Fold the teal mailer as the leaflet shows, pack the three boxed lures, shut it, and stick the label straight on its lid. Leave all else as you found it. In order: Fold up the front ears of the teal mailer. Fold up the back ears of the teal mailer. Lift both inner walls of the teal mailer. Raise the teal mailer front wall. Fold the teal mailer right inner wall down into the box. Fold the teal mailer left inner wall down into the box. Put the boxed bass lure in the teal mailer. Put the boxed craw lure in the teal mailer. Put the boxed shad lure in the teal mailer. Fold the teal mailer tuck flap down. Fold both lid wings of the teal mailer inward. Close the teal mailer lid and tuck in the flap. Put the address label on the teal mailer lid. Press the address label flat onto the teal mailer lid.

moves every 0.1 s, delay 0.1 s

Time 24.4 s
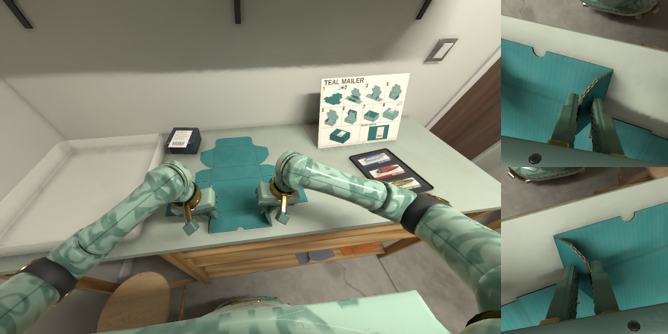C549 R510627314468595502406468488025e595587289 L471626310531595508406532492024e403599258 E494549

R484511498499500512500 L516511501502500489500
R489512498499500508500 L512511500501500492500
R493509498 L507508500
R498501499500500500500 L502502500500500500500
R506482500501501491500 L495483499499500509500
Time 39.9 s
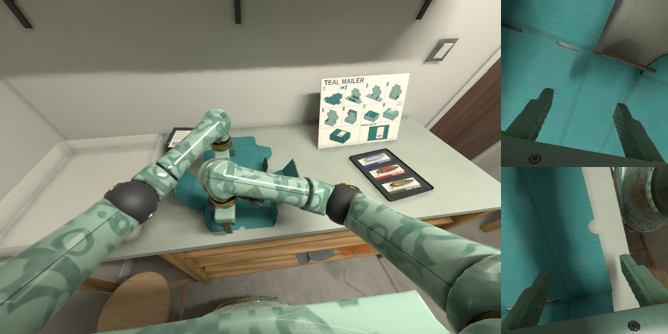C549 R482629307500600505510505401080e552590295 L475629356500600499487501599069e441577292 E494549

R499517500 L500520500
R500510500 L500515500
R501507501 L500511500
R500499499500500500500 L500501500500500500500
hold
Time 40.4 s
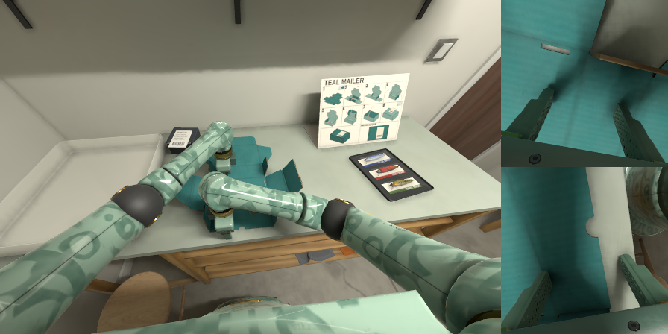C549 R482636307500600505511505401080e552593293 L474635356500600499489501599069e442578292 E494549

hold
hold
hold
R500500501 L500501500
R501502501 L500503500
R501503501 L500504500
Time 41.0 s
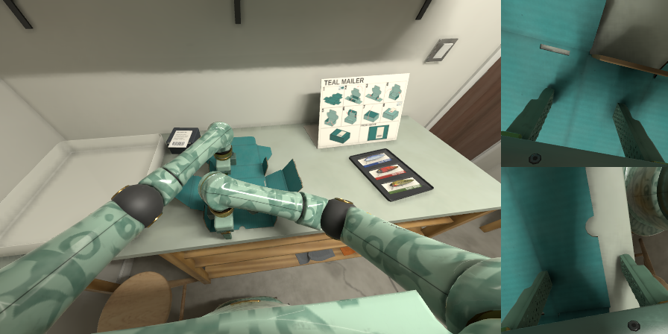C548 R482636307500600505511505401080e552593293 L475636357500600499489501599069e442578292 E494549

R500504500 L500506500
hold
hold
R500501507500502501500 L500508500
R500500513500503501500 L500509500
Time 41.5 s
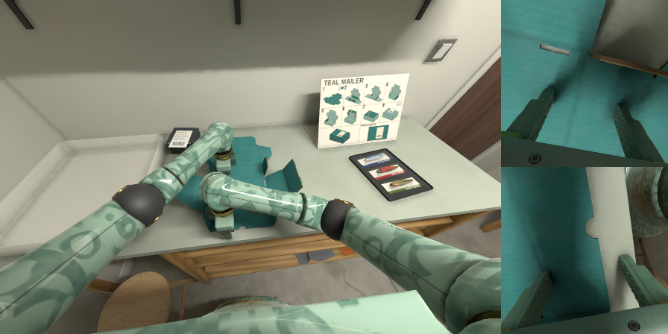C548 R482637308500600505511505401080e552593293 L475636357500600499489501599069e442578293 E494549

R500500516 L500510500
R499499515
R499499510
hold
hold
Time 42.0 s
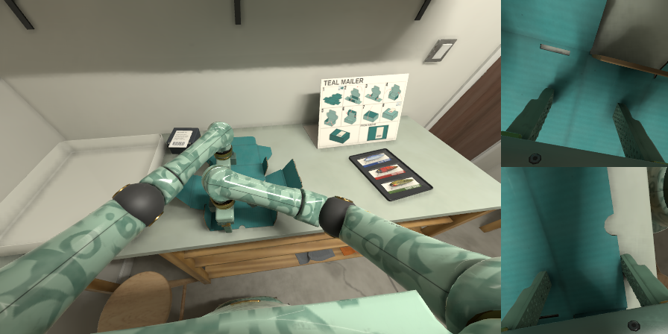C548 R482637313499600504509504401081e551592295 L475636357500600500490500599069e443578293 E494549

R500497506
R500494508
R500490508
R500486508
R500483509
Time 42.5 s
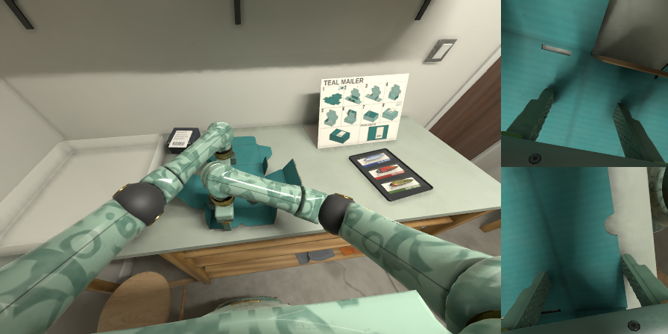C548 R481633314499600504509504401082e551590296 L475636358500600500490500599069e443577293 E494549

R500482511
R500482513
R499485512e497492506
R499492505e497497502
R500499500
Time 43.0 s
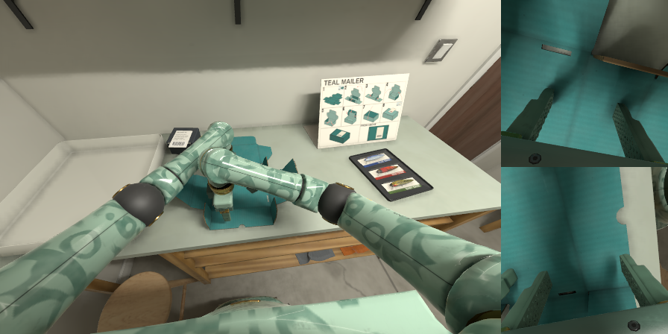C548 R481625318499600505509505401080e550586300 L475636357500600500490500599069e443577293 E494549

R501510491
R502521483
R502525484
R501524490
R500515498
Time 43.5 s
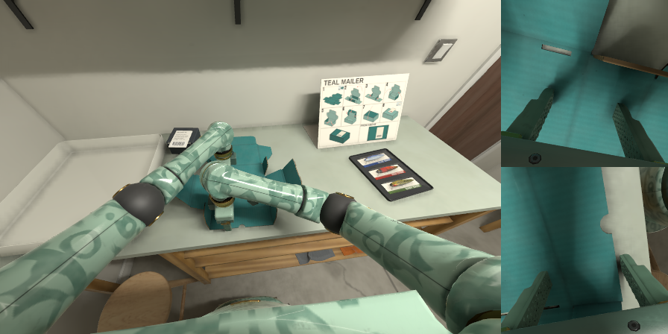C548 R482636311499600505509505401080e552592295 L475636357500600500490500599069e443577293 E494549

R500505505
R499499509501500500500
R499496509502500500500
R499492508504500500500
R500487508507501501500
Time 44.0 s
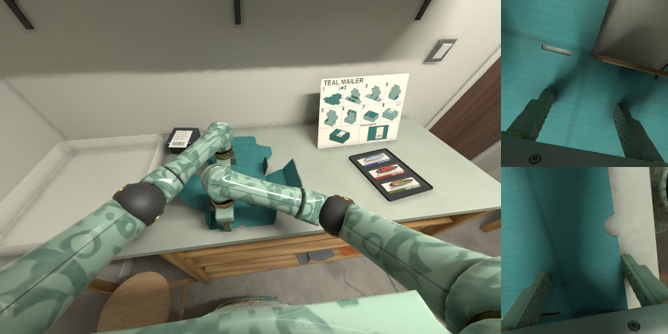C548 R481634314499600508509509401082e551591295 L475636358500600500490500599069e443577293 E494549

R500483510508501501500e501497503
R500481512508500501500
R499481513509500503500
R499483514508499507500
R499488515505498511500
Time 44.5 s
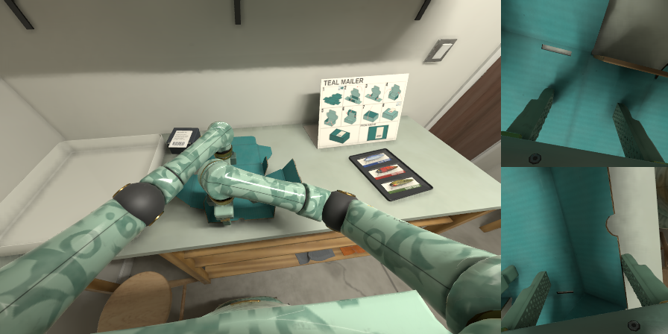C548 R481625317494598519509520402082e553590297 L475636358500600500490500599069e443577293 E494549

R500493515502498514490
R500498512498497517500
R501503509494497518477
R501505506491497516500
R500505504489498513476
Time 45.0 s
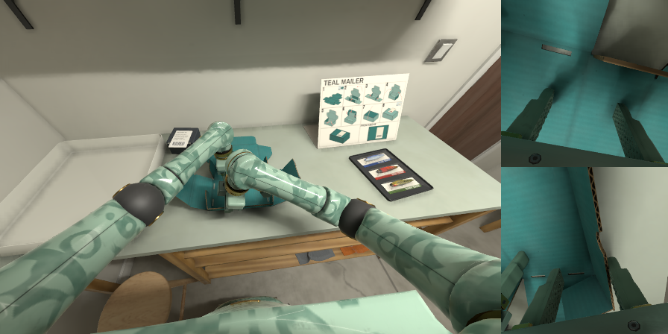C548 R481625321463593508509512401037e565594293 L475636357500600500490500599069e443577293 E494549

R501503500490499509500
R501502496493500504473
R501501497496500501500
hold
hold
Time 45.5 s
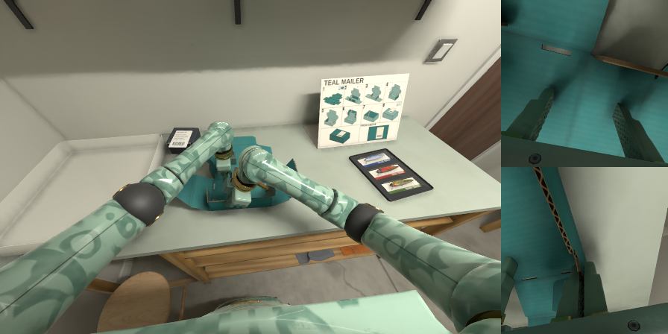C548 R481625320458591500508504400003e567595291 L475636357500600500490500599069e443577293 E494549

hold
hold
R501503499 L498498499
R501505499 L495488502500500500531
R501506499 L492484508
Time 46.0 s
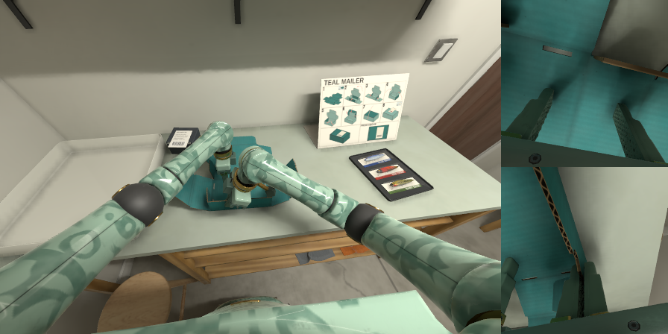C549 R481625320458591500509504400003e567595291 L474633357500600499490501599069e442577292 E494549

L488489511
L480494511500501500500
L472496508
L473498503501501500500
L480499499501501500500
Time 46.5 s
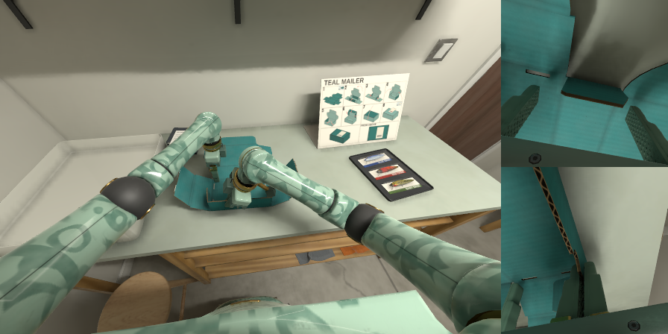C549 R481625320458591501509505400003e567595291 L462630361500600500491500600100e436575294 E494549

L490500493
L498500488
L501498488
L501495490
L501492491
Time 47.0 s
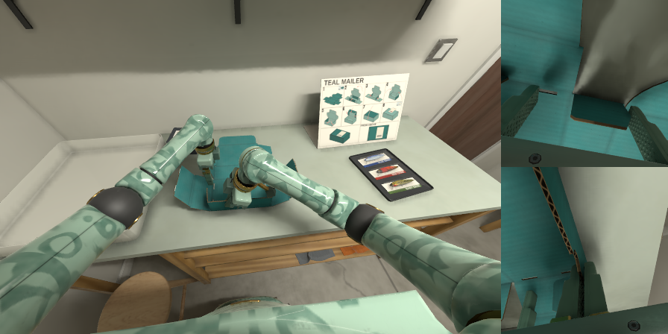C549 R481625320458591500509504401003e567595291 L460628357500600501492499600101e430580290 E494549

L501490490
L501487488
L502487486499500500486
L501489486498500500500
L502492486
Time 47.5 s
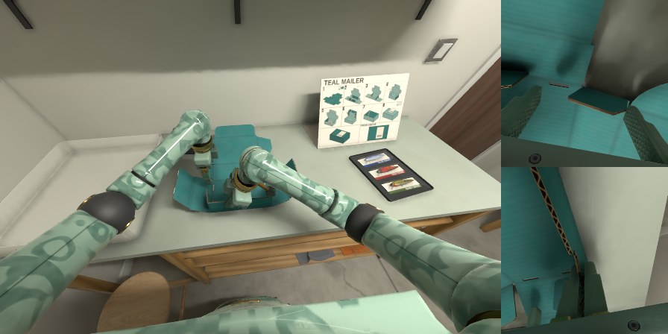C549 R481625319457590499510503401003e567595291 L460621352500600503492497600090e425581289 E494549

L502494483
L502497479
L502500478
L502503479
L502506480
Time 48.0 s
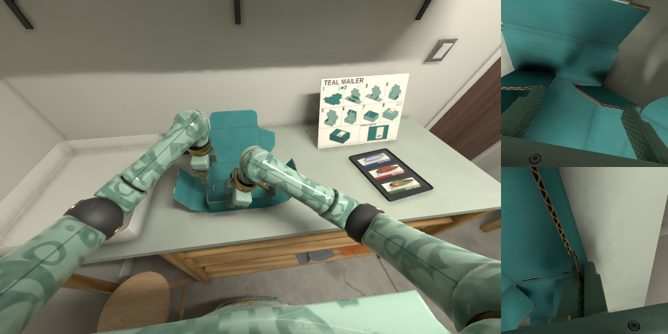C548 R481625319457590499510503401003e567595291 L461617343499600503492497600089e419583286 E494549

L502508481
L502510483
L502512485496500499492
hold
L501509498497500500488
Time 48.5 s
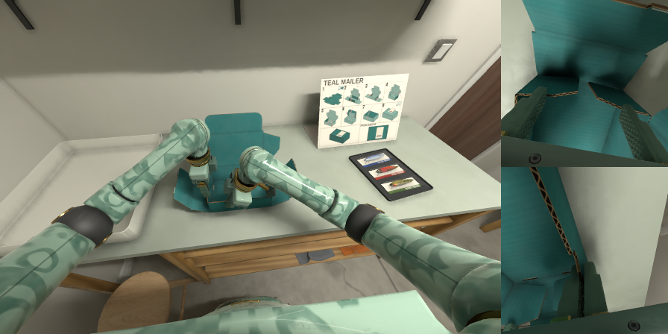C548 R481625320457590499510504401003e567595291 L462619336500600503492497600079e415584283 E494549

hold
hold
L501507502
hold
hold
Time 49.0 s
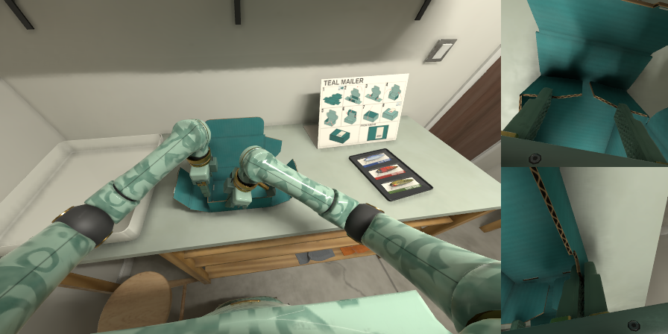C548 R481625320457590499510503401003e567595292 L463619336500600501492499600072e416584284 E494549

hold
L501507501499500499495
R500505501500501500522 L502507500
R500502501 L501507500
R500494501500502500500
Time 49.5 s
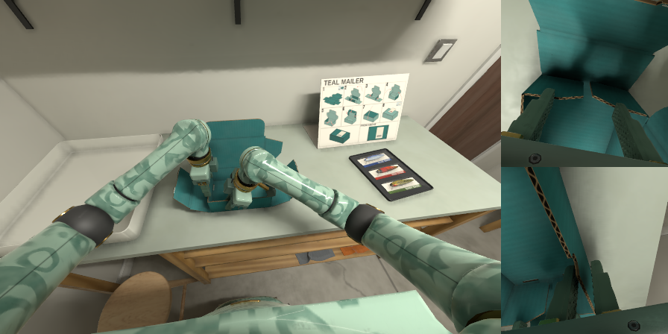C549 R481626320457590499509503400025e567596291 L463619335500600501492499600067e416584283 E494549

R500484501500506500500
R502478502498511499500e500494506
R511471505496518499500
R523468509494526499495 L501506500500500500496
R540475515493530499500 L501506501
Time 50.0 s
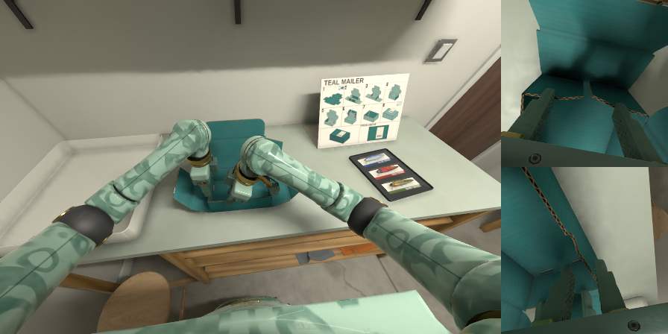C548 R486613322459591506482498402024e571591295 L463619335500600501492499600065e416584283 E494549

R553484519493531499500 L502506502
R560489522493532499500e545487495
R562491523492532500500e544486492 L502506501
R562492523492531499500e543483491
R562493524493531499500e540481490 L501506501499500500500
